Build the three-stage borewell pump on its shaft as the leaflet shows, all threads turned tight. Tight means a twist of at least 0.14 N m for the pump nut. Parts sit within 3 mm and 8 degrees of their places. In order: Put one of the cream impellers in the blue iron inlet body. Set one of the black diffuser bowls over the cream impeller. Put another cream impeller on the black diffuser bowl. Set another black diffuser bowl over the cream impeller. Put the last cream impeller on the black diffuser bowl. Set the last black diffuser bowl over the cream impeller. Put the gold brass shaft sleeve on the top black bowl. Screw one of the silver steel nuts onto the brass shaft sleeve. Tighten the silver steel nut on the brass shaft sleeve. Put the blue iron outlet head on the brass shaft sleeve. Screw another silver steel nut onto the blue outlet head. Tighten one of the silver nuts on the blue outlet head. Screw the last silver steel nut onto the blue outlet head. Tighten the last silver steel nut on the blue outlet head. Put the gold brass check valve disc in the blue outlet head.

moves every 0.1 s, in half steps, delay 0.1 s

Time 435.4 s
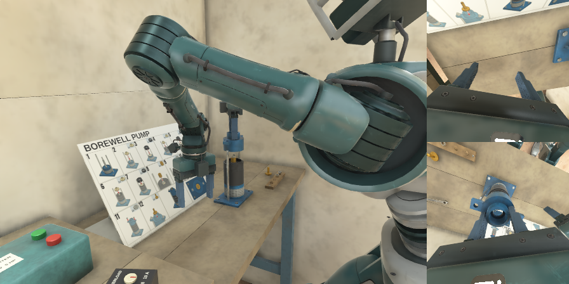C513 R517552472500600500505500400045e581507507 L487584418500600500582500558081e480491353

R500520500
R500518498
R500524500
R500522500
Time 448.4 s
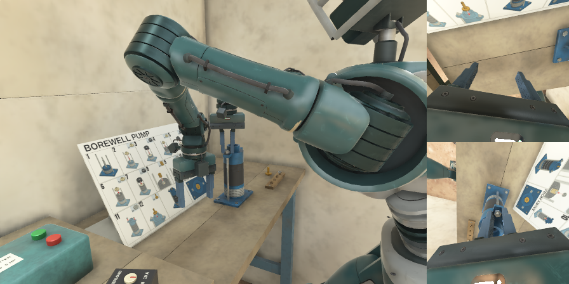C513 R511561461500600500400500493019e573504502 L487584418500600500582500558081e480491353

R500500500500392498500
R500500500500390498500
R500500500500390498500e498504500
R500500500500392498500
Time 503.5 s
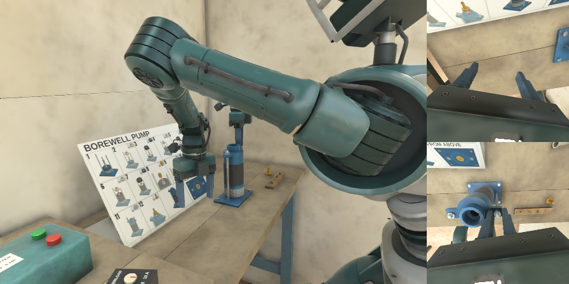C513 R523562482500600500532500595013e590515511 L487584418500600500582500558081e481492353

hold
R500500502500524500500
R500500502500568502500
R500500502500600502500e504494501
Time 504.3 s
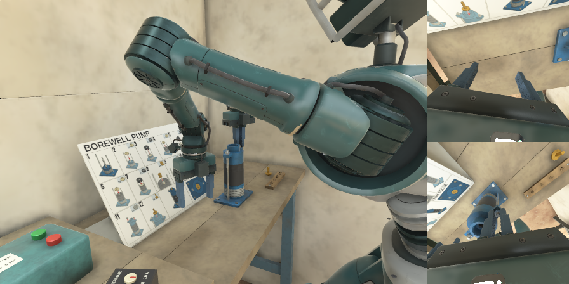C513 R523562482501600500594499533012e590515511 L487584418500600500582500558081e481492353

R500500502501612504500
R500500502502612502500
R500500502502610502500
R500500502502610502500e504494501
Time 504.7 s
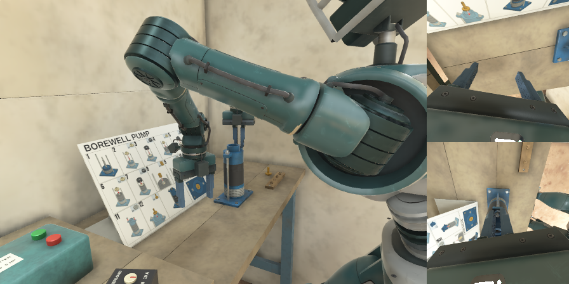C513 R523562482500600500593499463012e590514511 L487584418500600500582500558081e481492353

R500500502501612504500
R500500502501612504500
R500500502502610502500e500488498
R500500502502612502500
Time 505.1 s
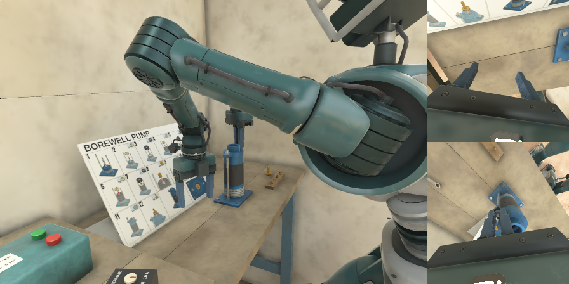C513 R523562482500600500529499404012e591512511 L487584418500600500582500558081e481492353

R500500502502612502500
R500500502501612504500
R500500502501610504500
R500500502502610502500
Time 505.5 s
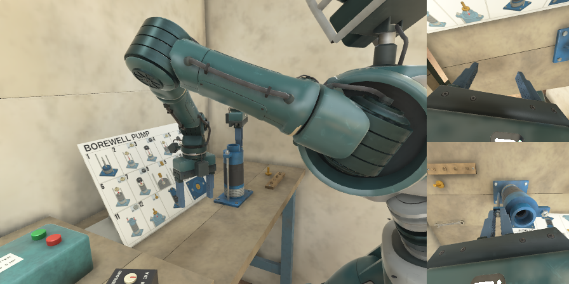C513 R523562482500600499451500413012e591511511 L487584418500600500582500558081e481492353

R500500502502612502500e498488498
R500500502502612502500
R500500502502610502500
R500500502501610504500
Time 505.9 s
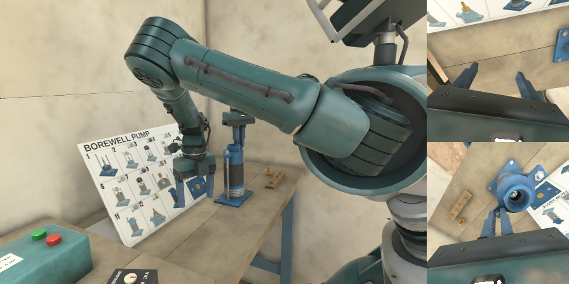C513 R523562482501600500403501475012e591510511 L487584418500600500582500558081e481492353

R500500502501612504500
R500500502501612504500e502488498
R500500502502612502500
R500500502502588502500
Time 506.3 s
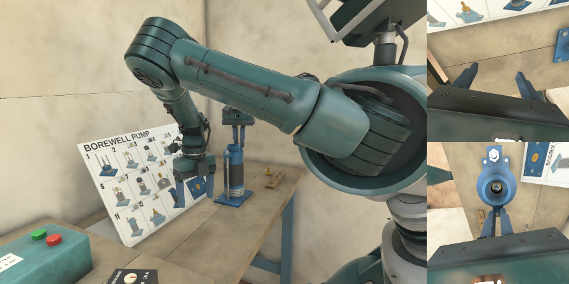C513 R523562482501600500415501553012e591508510 L487584418500600500582500558081e481492353

R500500502502544502500
hold
hold
R500500502500500502510
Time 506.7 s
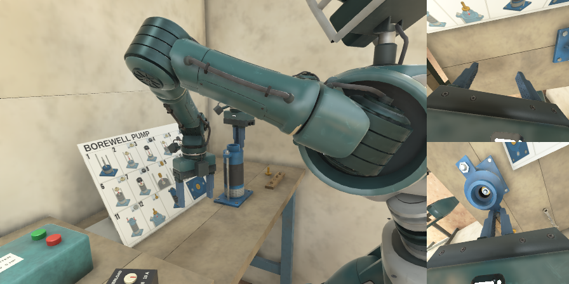C513 R523562482501600500434501575012e591508510 L487584418500600500582500558081e481492353

R500500502500500502507
hold
hold
R500500500502492500500
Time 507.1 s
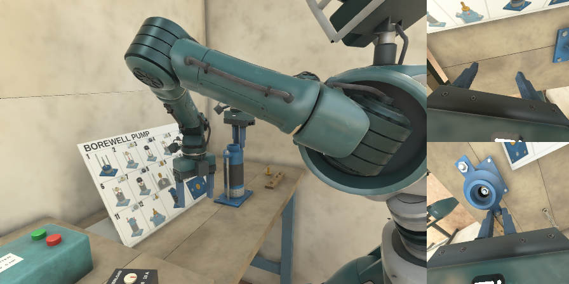C513 R523562482500600500434500575019e591508510 L487584418500600500582500558081e481492353

R500500500500456498500
R500500500500414498500
R500500498500392498500
R500500500500390498500
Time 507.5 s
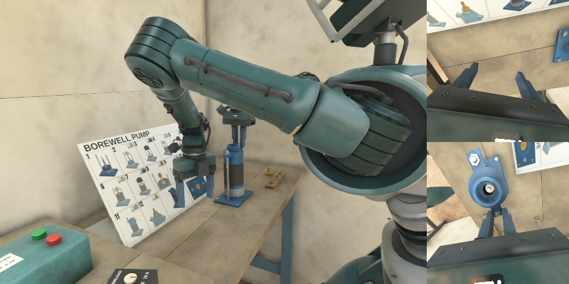C513 R523562482500600500414500552019e591509511 L487584418500600500582500558081e481492353

R500500500501390496500e496502499
R500502500501390496500
R500500500500388498500
R500500500498388498500
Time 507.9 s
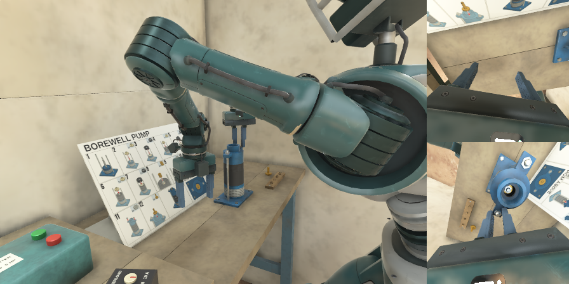C513 R523562482500600500403500475019e591510511 L487584418500600500582500558081e481492353

R500500500498388498500
R500500500500388498500e500500500
R500500500500390498500
R500498500500390498500
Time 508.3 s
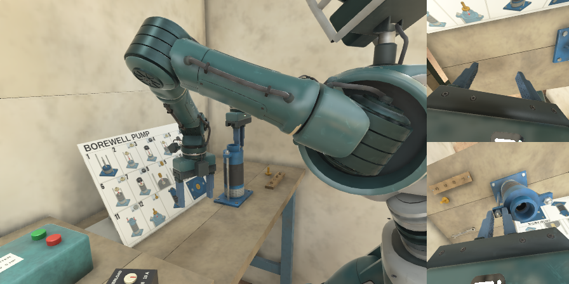C513 R523562482500600500461500408019e591511511 L487584418500600500582500558081e481492353

R500502500500390498500
R500500500500388498500
R500500500500388498500
R500500500501390496500e498500500
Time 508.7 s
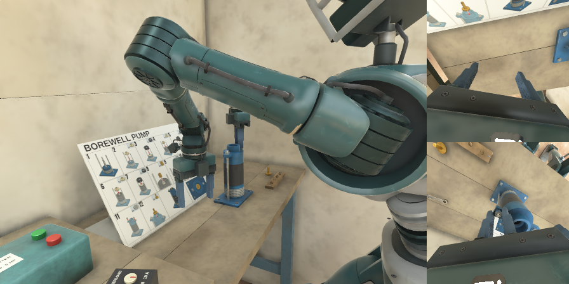C513 R523562482500600500530500404019e591513511 L487584418500600500582500558081e481492353

R500500500501390496500
R500500500500388498500
R500500500498388498500
R500500500498390498500
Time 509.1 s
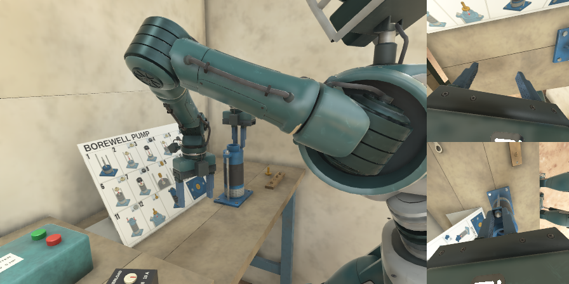C513 R523562482500600500594500465019e591514511 L487584418500600500582500558081e481492353

R500500500500390498500
R500500500500388498500e502498500
R500500500501388496500
R500500500501390496500
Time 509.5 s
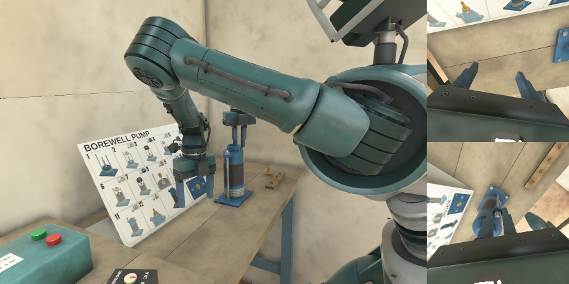C513 R523562482500600500594500533019e591514511 L487584418500600500582500558081e481492353

R500500500500390498500
R500500500500396498500
R500500500500432498500
hold
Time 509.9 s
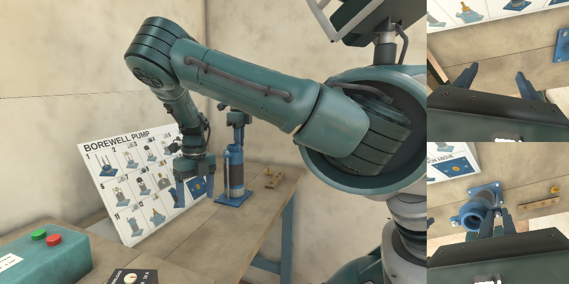C513 R523562482500600500543500590019e590515511 L487584418500600500582500558081e481492353

hold
R500500500500500500481
hold
hold
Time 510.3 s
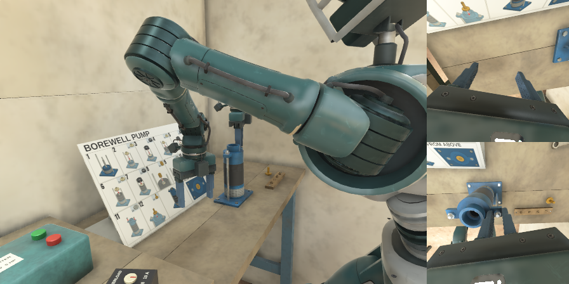C513 R523562482500600500532500595013e590516511 L487584418500600500582500558081e481492353

hold
R500500500500508500500
R500500500500544502500
R500500500500582502500e504492501
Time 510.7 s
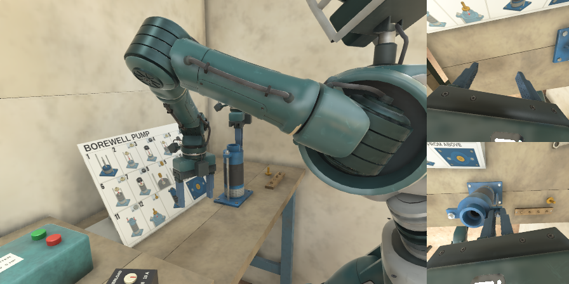C513 R523562482500600500537500593012e590516511 L487584418500600500582500558081e481492353

R500500500500600502500
R500500500500604502500
R500500500500606502500
R500500500501606504500
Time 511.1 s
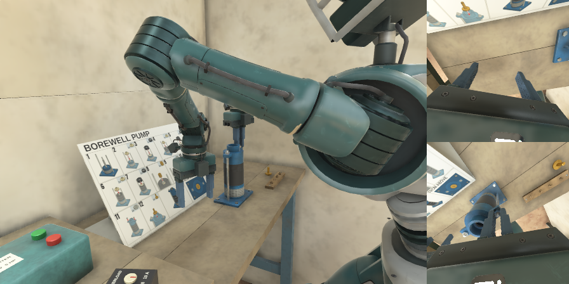C513 R523562482501600500589499545012e590515511 L487584418500600500582500558081e481492353

R500500500501604504500e506494501
R500500500499604504500
R500500500500604502500
R500500500500606502500
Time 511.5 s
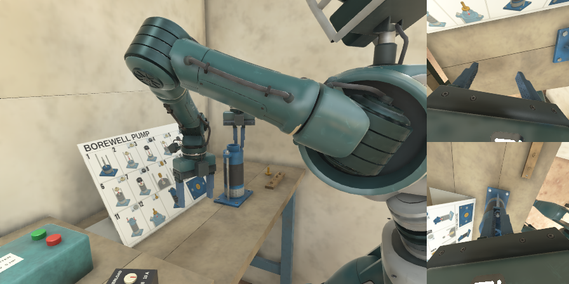C513 R523562482500600500598500481012e590514511 L487585418500600500582500558081e481492353

R500500500501606504500e506492501
R500500502501606504500
R500500502501604504500
R500500502502604502500
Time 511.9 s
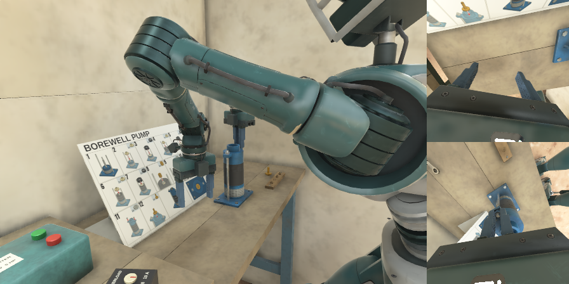C513 R523562482500600500557500418012e591513511 L487584418500600500582500558081e481492353

R500500502502606502500e504492501
R500500502501606504500
R500500502501606504500
R500500502502606502500
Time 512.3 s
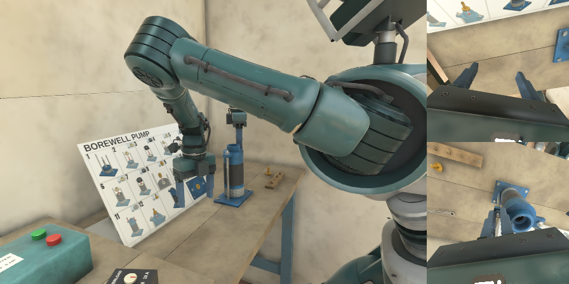C513 R523562482500600500485500401012e591512511 L487584418500600500582500558081e481492353

R500500502502606502500e500490498
R500500502502606502500
R500500502502606502500
R500500502502598502500
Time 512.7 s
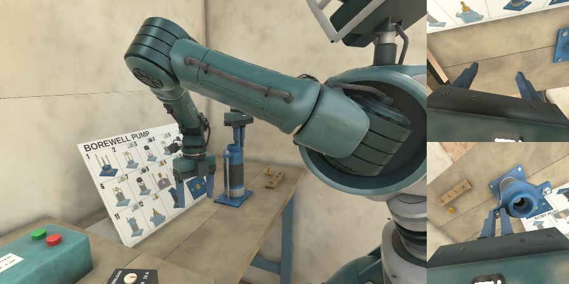C513 R523562482500600500421500439012e591511511 L487585418500600500582500558081e481492353

R500500502502564502500
hold
hold
hold
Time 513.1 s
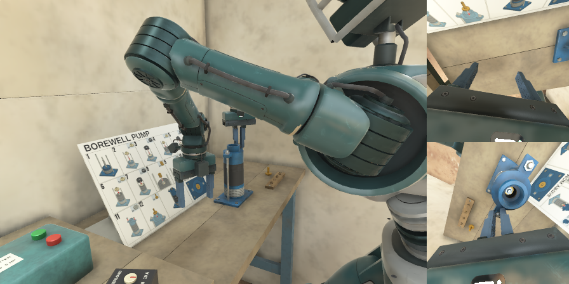C513 R523562482500600500402500480012e591510511 L487584418500600500582500558081e481492353

R500500502500534502500
R500500502500558502500
R500500502500546502500
R500500502502520500500
